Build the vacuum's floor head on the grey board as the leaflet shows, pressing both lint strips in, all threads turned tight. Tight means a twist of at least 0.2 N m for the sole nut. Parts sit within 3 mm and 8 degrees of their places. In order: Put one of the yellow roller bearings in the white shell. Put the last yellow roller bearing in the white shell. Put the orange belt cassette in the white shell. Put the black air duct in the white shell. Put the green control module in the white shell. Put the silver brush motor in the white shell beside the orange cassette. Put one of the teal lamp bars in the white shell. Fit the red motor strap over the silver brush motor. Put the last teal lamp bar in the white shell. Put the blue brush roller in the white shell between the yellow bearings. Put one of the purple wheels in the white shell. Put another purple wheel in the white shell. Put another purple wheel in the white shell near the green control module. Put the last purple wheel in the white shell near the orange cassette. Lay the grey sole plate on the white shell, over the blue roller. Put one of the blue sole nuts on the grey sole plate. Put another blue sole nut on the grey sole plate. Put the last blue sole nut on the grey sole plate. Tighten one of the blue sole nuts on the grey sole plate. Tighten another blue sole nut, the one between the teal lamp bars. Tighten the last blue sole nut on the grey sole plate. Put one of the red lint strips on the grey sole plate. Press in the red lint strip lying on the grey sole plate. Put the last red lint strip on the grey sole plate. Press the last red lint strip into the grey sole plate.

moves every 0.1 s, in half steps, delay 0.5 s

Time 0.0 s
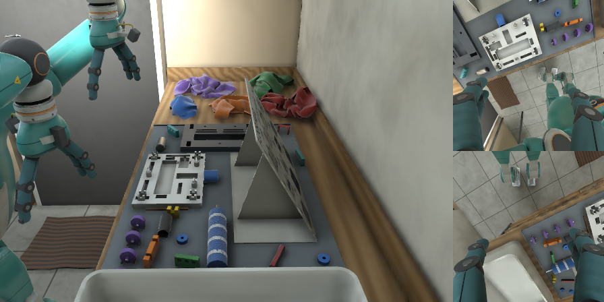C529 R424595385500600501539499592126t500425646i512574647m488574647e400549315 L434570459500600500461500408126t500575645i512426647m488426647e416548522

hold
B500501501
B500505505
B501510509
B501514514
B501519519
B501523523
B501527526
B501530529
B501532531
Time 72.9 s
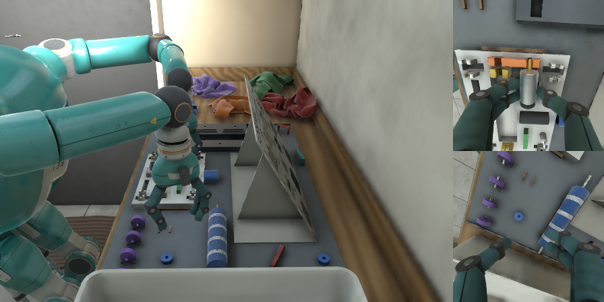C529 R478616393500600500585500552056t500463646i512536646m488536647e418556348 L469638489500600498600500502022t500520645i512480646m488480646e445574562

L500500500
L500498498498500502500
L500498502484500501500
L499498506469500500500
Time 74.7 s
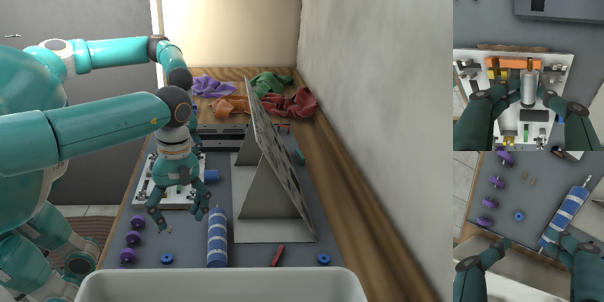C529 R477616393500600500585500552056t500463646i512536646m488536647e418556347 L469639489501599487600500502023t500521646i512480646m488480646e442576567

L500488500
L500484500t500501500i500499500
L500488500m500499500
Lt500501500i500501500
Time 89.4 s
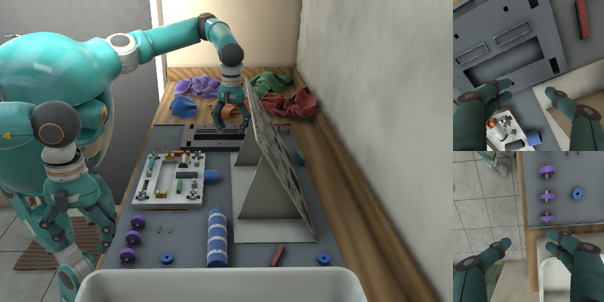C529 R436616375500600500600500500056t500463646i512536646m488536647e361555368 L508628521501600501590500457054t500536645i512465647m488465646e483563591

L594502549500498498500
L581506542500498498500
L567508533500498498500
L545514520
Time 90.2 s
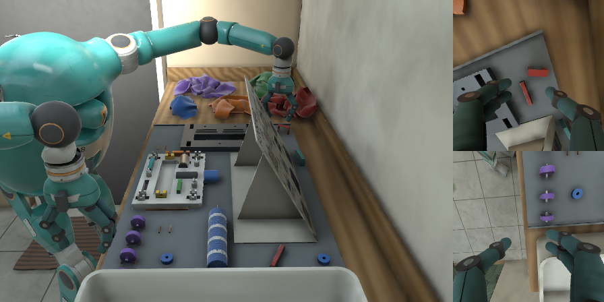C529 R436616375500600499600500500056t500463646i512536646m488536647e361555368 L548630547499600500592500461054t500536645i512465647m488465646e484566589

hold
hold
L498514498
L498530498
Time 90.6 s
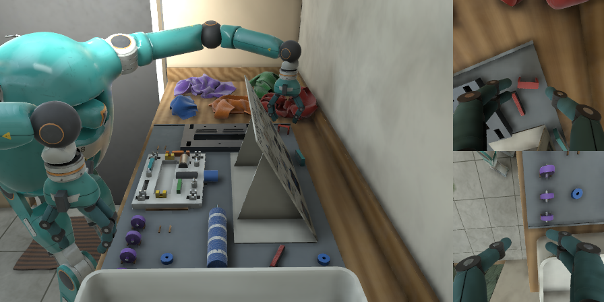C529 R436616375500600500600500500056t500463646i512536646m488536647e361555368 L552633549500600500592500461054t500536645i512465647m488465646e487568585

L498534498
L500526500
L500514500
hold
hold
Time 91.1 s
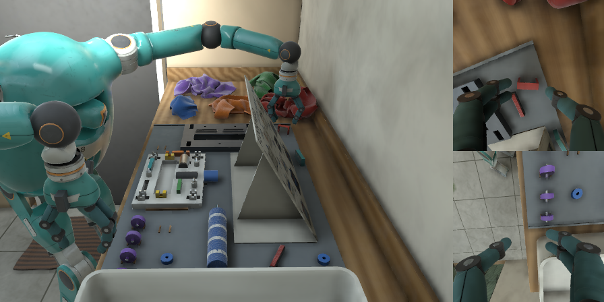C529 R436616375500600500600500500056t500463646i512536646m488536647e361555368 L552634549500600500592500461054t500536645i512465647m488465646e487569585

Lt500496500i500504500m500504500
Lt500488500i500512500m500512500
Lt500488500i500512500
Lt500492500i500508500m500507500
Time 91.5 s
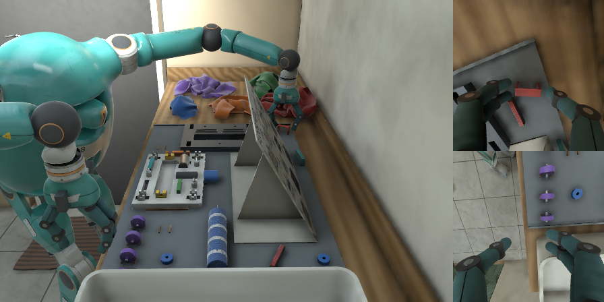C529 R436616375500600500600500500056t500463646i512536646m488536647e361555368 L552640549500600500592500461054t500536645i512465647m488465646e487571585

Lt500497499i500502499m500502499
Lt500494498i500503499m500504499
Lt500493497i500504498m500505498
Lt500492498i500506499m500507499
Lt500492498m500508498
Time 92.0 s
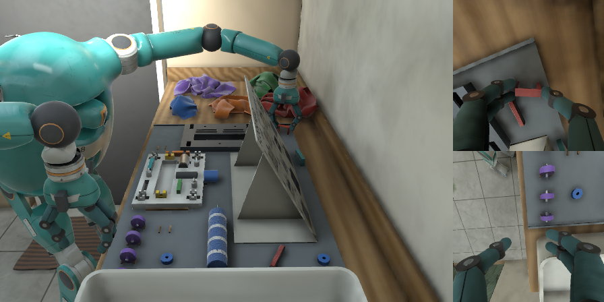C529 R436616375500600500600500500056t500463646i512536646m488536647e361555368 L552640549500600500592500461037t500527646i512473647m488473647e487571585

hold
hold
L498478498i500506498
L489454494500498500500
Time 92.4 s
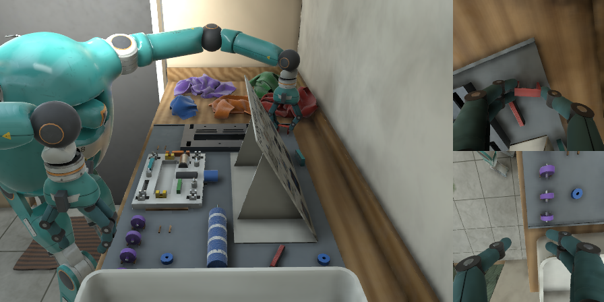C529 R436616375500600500600500500056t500463646i512536646m488536647e361555368 L552640549500600500592500461036t500526645i512474647m488473647e487571585

L457444481500494500500
L423450467500490502500
L403468457500488502500
L392484450500486502500t500491498i500502500m500508498
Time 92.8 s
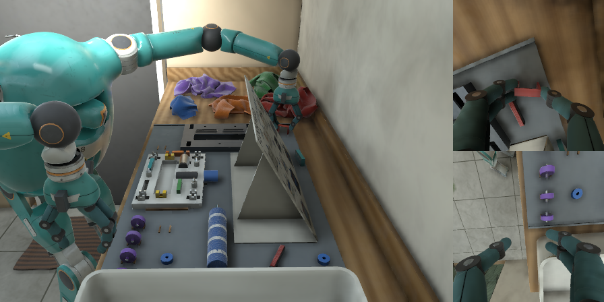C529 R436616375500600500600500500056t500463646i512536646m488536647e361555368 L552640549500600500592500461035t500526645i512475647m488473646e487571585

L387494445500484502500
L386500441500484502500
L389500437500486502500e498488498
L394500432499486504500
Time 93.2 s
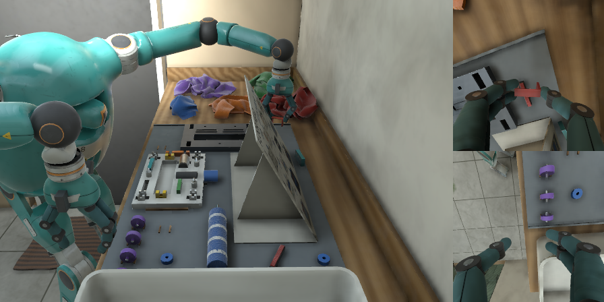C529 R436616375500600500600500500056t500463646i512536646m488536647e361555368 L543630545500600500594500465034t500526645i512477646m488473646e484565590

L397502429499486504500
L400502425500486502500
L404500422500486502500
L407500421500486502500
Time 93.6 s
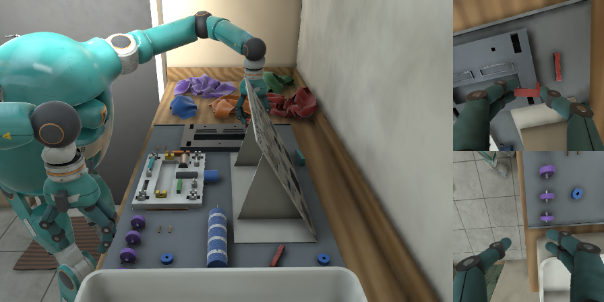C529 R436616375500600500600500500056t500463646i512536646m488536647e361555368 L520627532501600501597499476033t500525645i512477646m488473646e479562595

L411502421500486502500e538516418
L416504425500486502500e534510411
L428508435502488502500
L442510447500490502500
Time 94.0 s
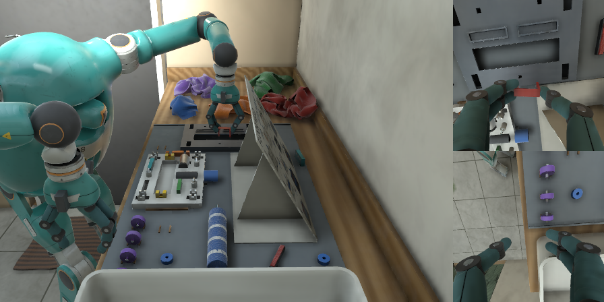C529 R436616375500600499600500500056t500463646i512536646m488536647e361555368 L498627516501600500599499486033t500525645i512477646m488473646e483562590

L461518465500494502500
L479524481
L493522494500498500500
L498516500
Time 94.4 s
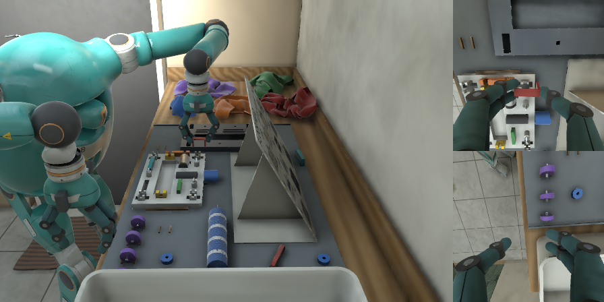C529 R436616375500600499600500500056t500463646i512536646m488536647e361555368 L478628499501600500600499496033t500525645i512477646m488473646e492566572

L500510500
L500506500
hold
L500502500
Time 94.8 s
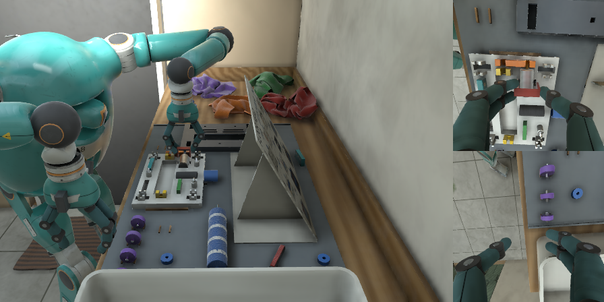C529 R436616375500600500600500500056t500463646i512536646m488536647e361555368 L470631490500600501600500501033t500525645i512477646m488473646e495569560

hold
Lm500510498
hold
hold
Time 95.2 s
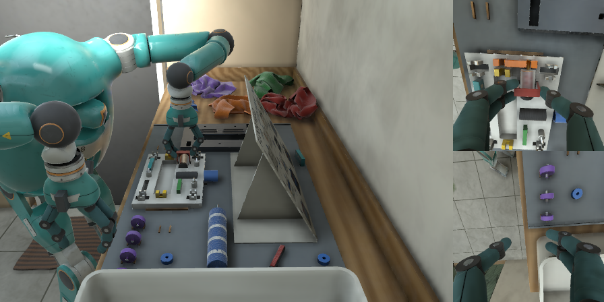C529 R436616375500600500600500500056t500463646i512536646m488536647e361555368 L469634490500600501600500502033t500525645i512477646m488473646e495571560

L500502500498502500500
L500504498
L500504498498502500500
L500504500
L500504502
L500506500
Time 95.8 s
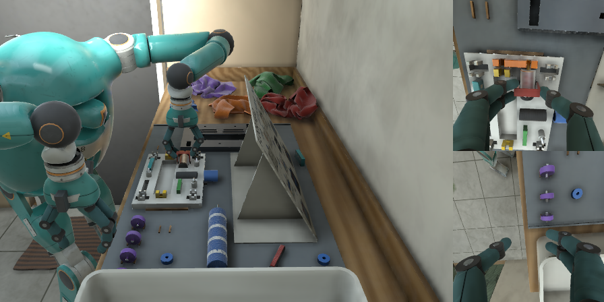C529 R436616375500600500600500500056t500463646i512536646m488536647e361555368 L469634490500600500600500502033t500525645i512477646m488473646e495571560

L500508500
L500508500
hold
hold
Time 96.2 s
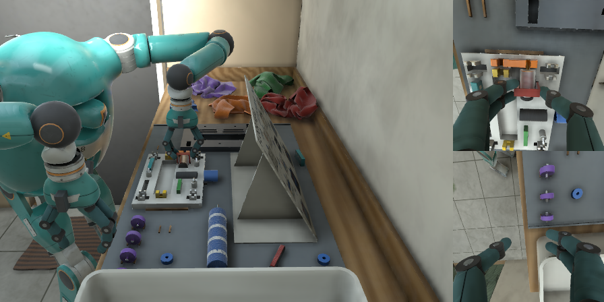C529 R436616375500600500600500500056t500463646i512536646m488536647e361555368 L469635490501600499600499500033t500525645i512477646m488473646e495571560

hold
L500506500t500496499i500501500m500505499
L500512500t500499500i500501500m500501500
L500510500t500502500i500498500m500499500
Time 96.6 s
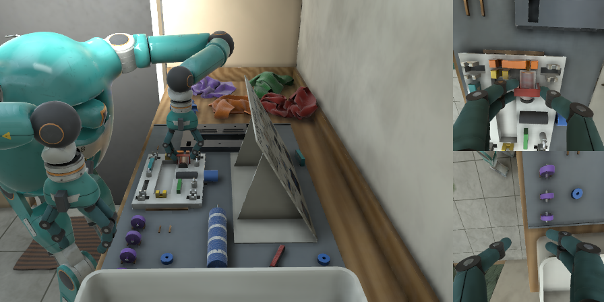C529 R436616375500600500600500500056t500463646i512536646m488536647e361555368 L469637490500600499600500500033t500525645i512477646m488473646e495572560

L500504500t500503500i500497500m500497500
Lt500504500i500495500m500496500
L500500500
L500496500i500495500m500499500
L500492500i500495501m500501500
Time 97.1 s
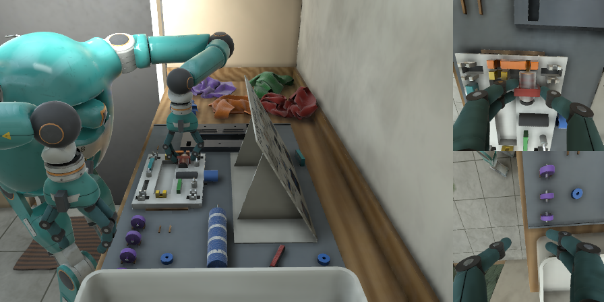C529 R436616375500600500600500500056t500463646i512536646m488536647e361555368 L469638490501600499600499500035t500526646i512476646m488472647e495573560

L500486502i500495501
L500484502i500498500
L500490500i500501500
Lt500501500i500500499
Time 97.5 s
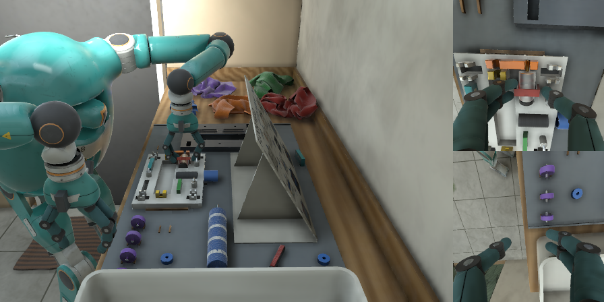C529 R436616375500600500600500500056t500463646i512536646m488536647e361555368 L469638489500600499600500500042t500530645i512474646m488468647e495573560

Li500499500
Lt500501500
L500496500t500496500i500503501m500505500
L500474500t500488500i500511501m500512500
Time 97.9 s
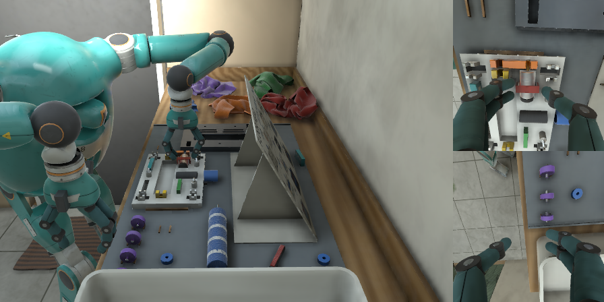C529 R436616375500600500600500500056t500463646i512536646m488536647e361555368 L469636490501600499600499500044t500530645i512470646m488469647e495572560

L502448500500502498500t500488500i500512500m500512500
L507422506500512498500t500498499i500502499m500502499e494450509
L515406514502524498500t500495499i500505499m500505499
L537412537502548498500t500498500i500502500m500502500
L559430558503572497500t500494499i500505499m500505499
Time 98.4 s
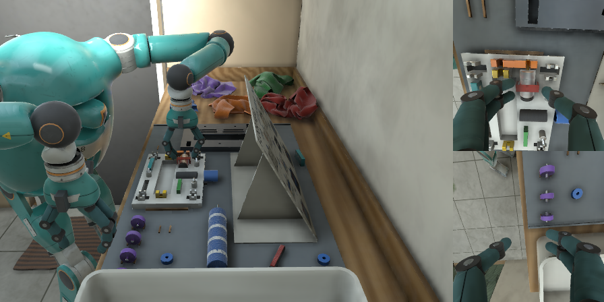C529 R436616375500600500600500500056t500463646i512536646m488536647e361555368 L469635490500600499600500500041t500529645i512471647m488471647e495572560

L573458571503584497500t500493498i500505499m500505499
L576478576503586495500t500500501i500501500m500501500
L576492576501586494500i500500501
L574498573499584494500m500499501
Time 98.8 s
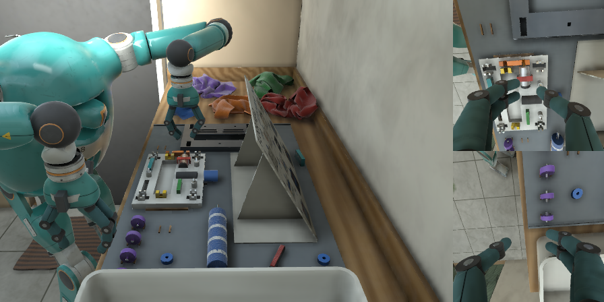C529 R436616375500600500600500500056t500463646i512536646m488536647e361555368 L472617492502600500599498486024t500520645i512479646m488480646e494562563

L573500571499584494500
L573500571500584492500t500501500
L577500568498584491500
L583498561497584493500
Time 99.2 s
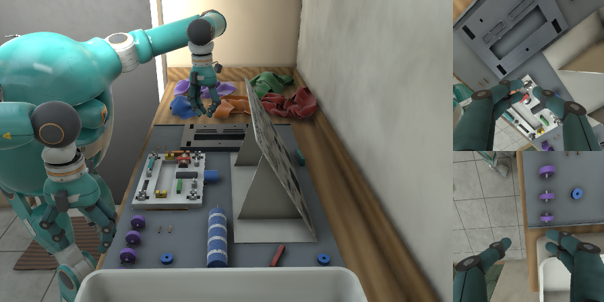C529 R436616375500600500600500500056t500463646i512536646m488536647e361555368 L487608508505600500573497431015t500516645i512483646m488484646e487558581

L590498548497584493500
L602500522495588493500e510506490
L608502493495592495500
L603500459495592495500
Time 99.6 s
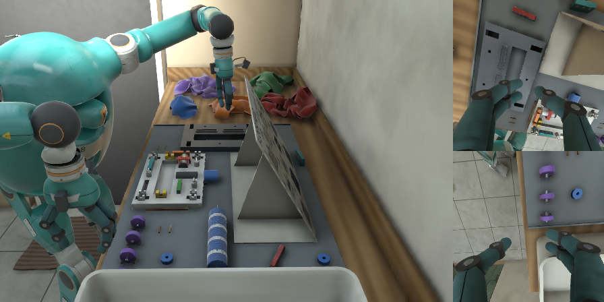C529 R436616375500600500600500500056t500463646i512536646m488536647e361555368 L503608525507600496518495402019t500518646i512483647m488483647e477557597

L592500434495592495500
L581500417495592495500
L572506413497584497500
L565514416497562497500
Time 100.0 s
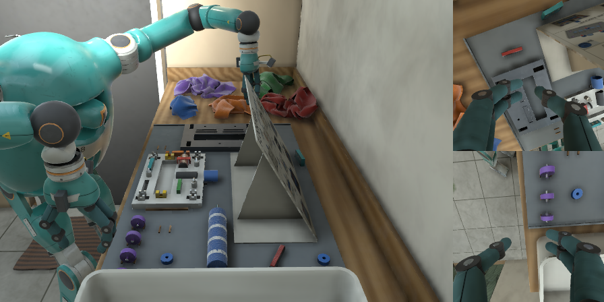C529 R436616376500600499600500500056t500463646i512536646m488536647e361555368 L524608533505599488455492411019t500518646i512483647m488483647e474556600

L560522421498544498500
L552542429500526498500
L545562436
L532574454
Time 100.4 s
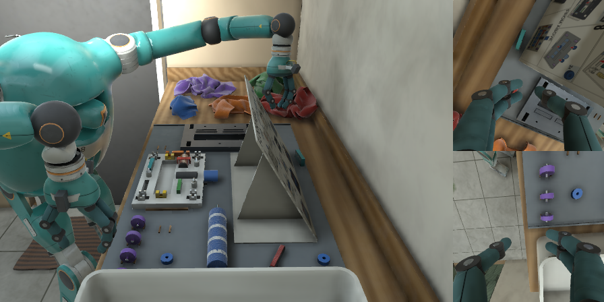C529 R436616376500600499600500500056t500463646i512536646m488536647e361555368 L543608519496598483409490460019t500518646i512483647m488483647e488564581

L518574473
L506564489
L501548496
L500530498
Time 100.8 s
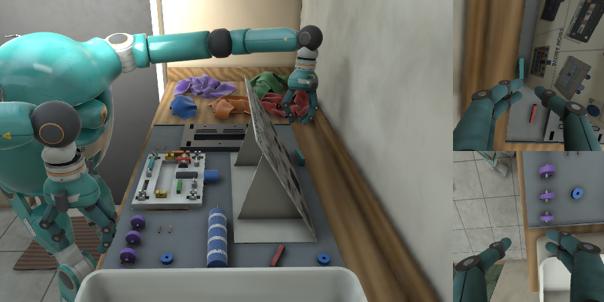C529 R436616375500600499600500500056t500463646i512536646m488536647e361555368 L556616504491598483402488487019t500519646i512483647m488483647e496569553

L500514498
L500504498
hold
hold
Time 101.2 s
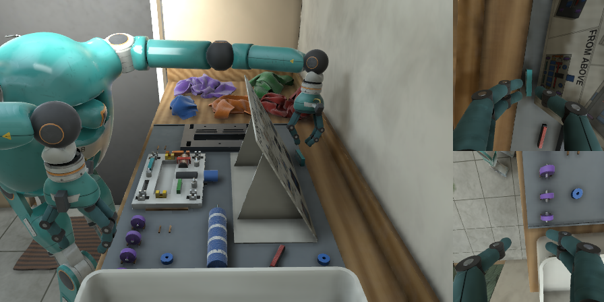C529 R436616375500600499600500500056t500463646i512536646m488536647e361555368 L559631499491598483401489487019t500519646i512483647m488483647e496575540

L495516497500498500500
L491532496500496500500
L492534498
L498526500
L500516500
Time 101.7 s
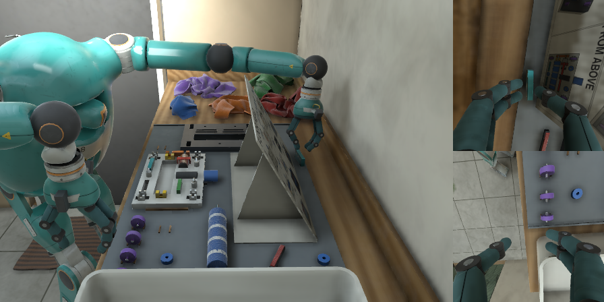C529 R436616375500600500600500500056t500463646i512536646m488536647e361555368 L559634499492598483401489487019t500519646i512483647m488483647e496577540

hold
hold
Lt500495500i500504500m500504500
Li500505500m500505500
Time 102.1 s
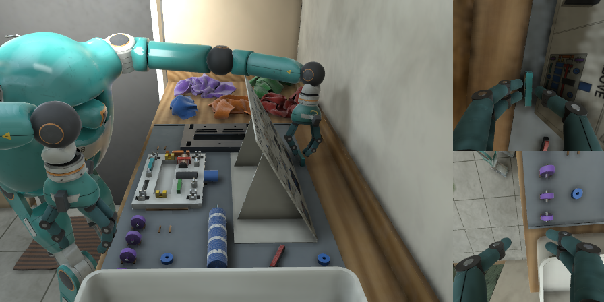C529 R436616375500600500600500500056t500463646i512536646m488536647e361555368 L558639499492598483402489485019t500519646i512483647m488483647e496580543

Lt500494500i500505500m500505500
Lt500494500i500505500m500505500
Lt500499500i500505500m500501500
Lt500495497i500504498m500504498
Lt500490495i500507497m500507497
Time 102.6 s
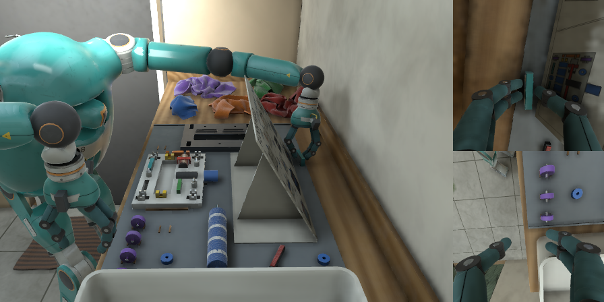C529 R436616375500600500600500500056t500463646i512536646m488536647e361555368 L558641499492598483402489485017t500518646i512483647m488483647e496581543

Lt500486493i500509495m500510495
Lt500487494m500510496
Li500510496
hold
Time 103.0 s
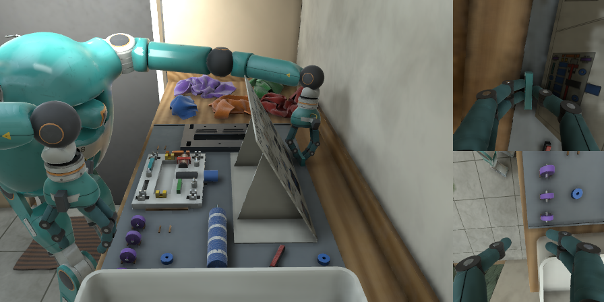C529 R436616375500600500600500500056t500463646i512536646m488536647e361555368 L558641499492598483402489485009t500513647i512487647m488487647e496581543

Lt500488495
hold
L500496500
L500476500
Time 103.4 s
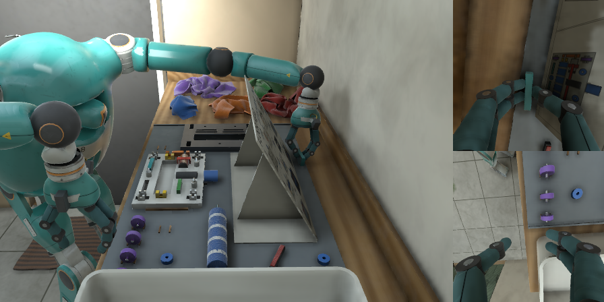C529 R436616375500600500600500500056t500463646i512536646m488536647e361555368 L558641499492598483402489485007t500512645i512488646m488488646e496581543

L499452504
L489428520
L477420542500502498500
L462434570498504498500
L452458590500504498500e480472631
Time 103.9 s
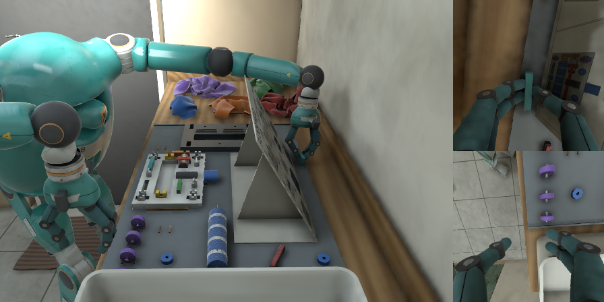C529 R436616375500600500600500500056t500463646i512536646m488536647e361555368 L558640499492598483402489485007t500512645i512488646m488488646e496581543

L447478603500504498500e470474631
L444490607500504500500e459476622
L444498609500504500500e449470614
L442500608500504498500e438466607
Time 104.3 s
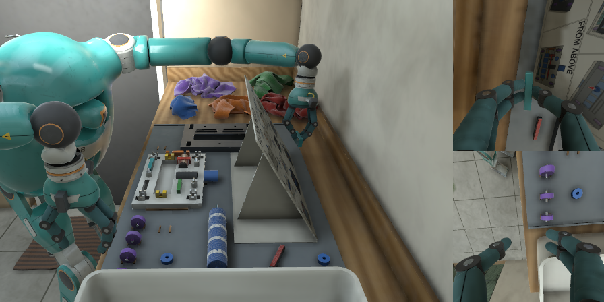C529 R436616375500600500600500500056t500463646i512536646m488536647e361555368 L555625505494598483401491486007t500512645i512488646m488488646e496575552

L433500602500506498500e428456599
L422502587500506500500
L408498546498504500500
L393500502500504498500
